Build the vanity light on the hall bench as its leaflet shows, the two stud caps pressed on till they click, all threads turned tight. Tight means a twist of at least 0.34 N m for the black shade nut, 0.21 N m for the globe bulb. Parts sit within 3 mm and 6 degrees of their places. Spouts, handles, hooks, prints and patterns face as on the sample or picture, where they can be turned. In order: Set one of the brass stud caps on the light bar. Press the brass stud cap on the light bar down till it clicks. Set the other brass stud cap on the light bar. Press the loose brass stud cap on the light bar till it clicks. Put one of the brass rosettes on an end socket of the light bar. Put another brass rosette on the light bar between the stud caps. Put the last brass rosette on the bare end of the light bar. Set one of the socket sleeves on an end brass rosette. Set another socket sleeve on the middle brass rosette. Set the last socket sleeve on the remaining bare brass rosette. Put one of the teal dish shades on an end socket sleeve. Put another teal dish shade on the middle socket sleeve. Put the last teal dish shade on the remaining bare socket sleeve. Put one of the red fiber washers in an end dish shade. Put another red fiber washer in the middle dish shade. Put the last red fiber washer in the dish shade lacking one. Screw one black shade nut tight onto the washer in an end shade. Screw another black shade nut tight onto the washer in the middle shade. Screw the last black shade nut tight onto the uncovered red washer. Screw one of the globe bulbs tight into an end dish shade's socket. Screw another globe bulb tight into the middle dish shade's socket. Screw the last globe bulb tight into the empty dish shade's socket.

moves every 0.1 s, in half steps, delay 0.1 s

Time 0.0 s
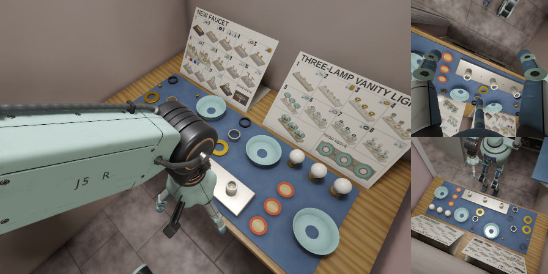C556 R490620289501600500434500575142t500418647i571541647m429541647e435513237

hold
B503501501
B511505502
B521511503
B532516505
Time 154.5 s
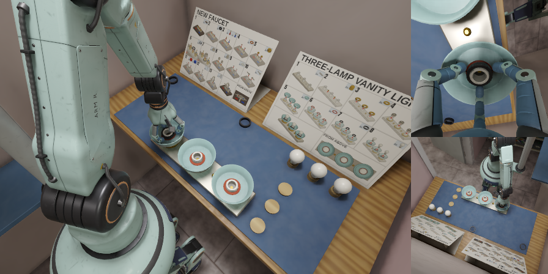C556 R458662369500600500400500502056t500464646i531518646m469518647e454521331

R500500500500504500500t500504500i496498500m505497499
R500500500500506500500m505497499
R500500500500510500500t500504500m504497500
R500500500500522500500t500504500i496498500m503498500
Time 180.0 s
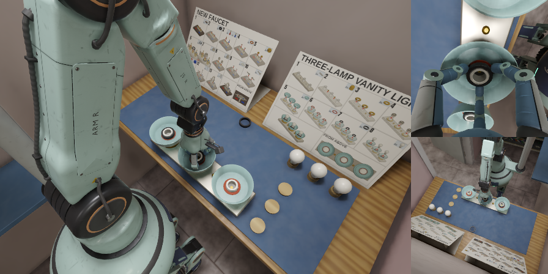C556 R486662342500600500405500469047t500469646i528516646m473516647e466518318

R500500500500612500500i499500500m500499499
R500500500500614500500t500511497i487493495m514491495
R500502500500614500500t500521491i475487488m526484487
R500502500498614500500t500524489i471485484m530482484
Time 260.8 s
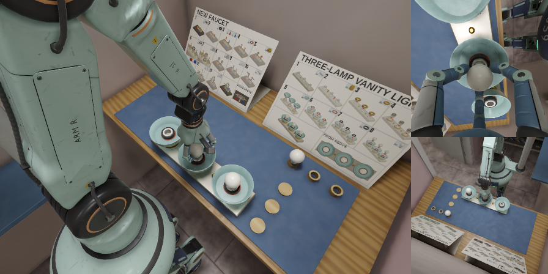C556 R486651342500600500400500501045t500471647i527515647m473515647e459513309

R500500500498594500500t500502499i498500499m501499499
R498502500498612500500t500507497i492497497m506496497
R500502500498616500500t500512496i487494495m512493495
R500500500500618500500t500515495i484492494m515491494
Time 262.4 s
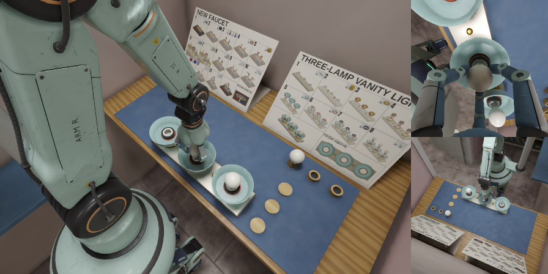C556 R486652341500600500596500473041t500472647i525514646m475514646e459513310

R500498500498618500500
R500498500500618500500
R500498500500616500500
R500498500498616500500
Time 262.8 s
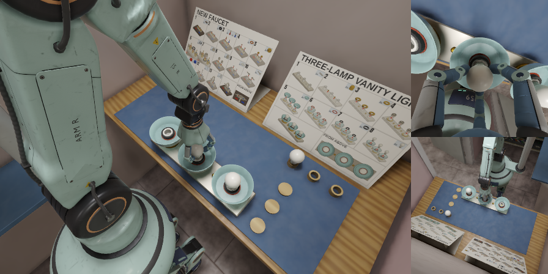C556 R486652342500600501542501409041t500472647i525514646m475514646e459513310

R500498500498618500500
R500498500498620500500
R500498500498608500500
R500498500500570500500m514490494
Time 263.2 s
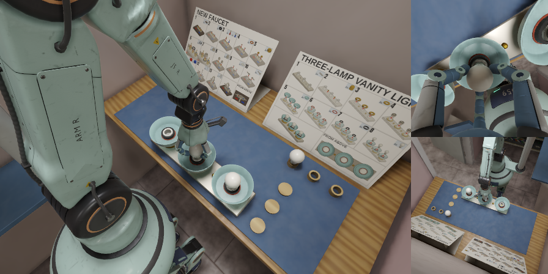C556 R486652342500600500458500409041t500472647i525514646m475515646e460513310

hold
R500498500500504500500
hold
hold
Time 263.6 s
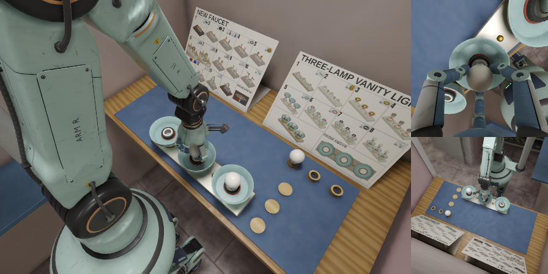C556 R486652342500600500449500414041t500472646i525514646m475514646e460513310

hold
hold
R500496500
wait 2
R500496500500498500500t500510497i489493496m511492496
R500496500500488500500t500503499i496498499m504497499
R500496500500448500500t500499500i501500500m499501500
R500496500500404500500t500497500i503501500m498502500
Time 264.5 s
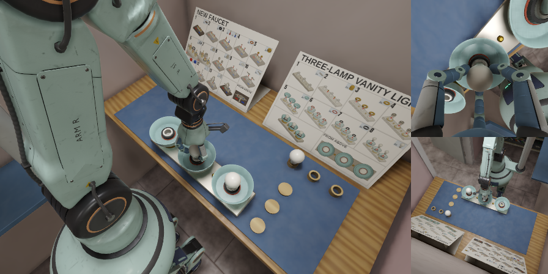C556 R486652342500600500457500410043t500471647i525515647m474514647e459513310

R500498500502386500500t500495500i505502500m496503500
R500500500502382502500t500494499i505502499m496503499
R500500498500382502500t500496500i503502500
R500500500500382500500t500498500m499501500
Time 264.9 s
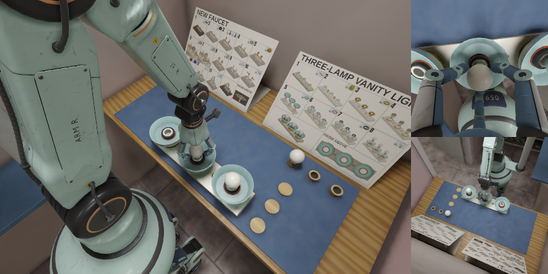C556 R486652342500600500539500408053t500465646i530517646m470517647e459513310

R498500500502382500500
R498500500502382500500
R500500500500382500500
R500500500500382500500
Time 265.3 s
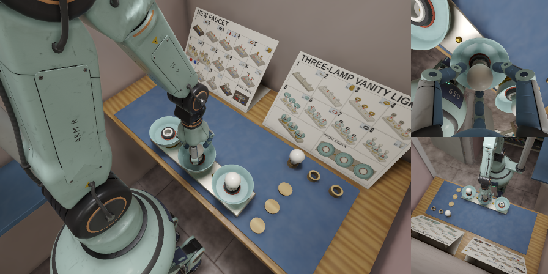C556 R486652342500600500596500472055t500464647i531518647m469518647e459513309

R500500500500382502500
R500500500500382502500
R502500500502382500500
R500500500502380500500
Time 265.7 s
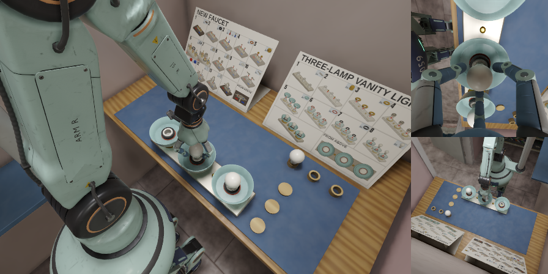C556 R486652342500600500583500556055t500464647i531518647m469518647e459513309

R500500500500384500500
R500500500500382500500
R500500500500382502500
R500500500500380502500
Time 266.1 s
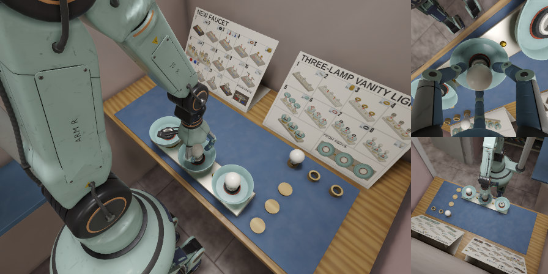C556 R486652342500600500510500600055t500464647i531518647m469518647e459513309

R500500500502382500500
R500500500502382500500
R500500500500382500500
R500500500500382500500
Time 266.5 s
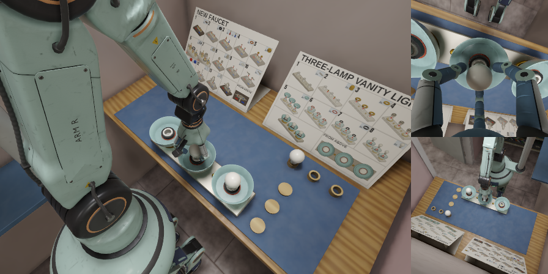C556 R486652342500600500429500570055t500464647i531518647m469518647e459513310

R500500500502384500500
R500500500502390500500
R500500500500430500500
hold
